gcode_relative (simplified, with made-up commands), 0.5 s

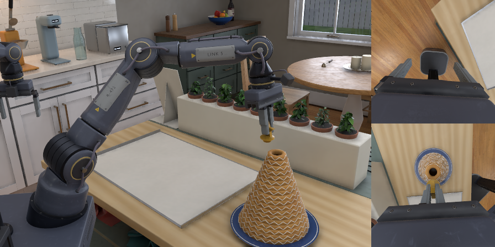R 85 -748 306, -14 -10 -99, -61 79 0, 10. L 443 49 275, 0 0 -100, 0 -100 0, 110. Base. Camera -877 -462 728, 93 -5 -37, -8 -100 -4

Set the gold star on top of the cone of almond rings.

T1 G91 G1 X-26.4 Y-18.9 Z-5.8 A0.0 B0.0 C0.0 S0.0
T2 G91 G1 X-0.3 Y-0.2 Z0.1
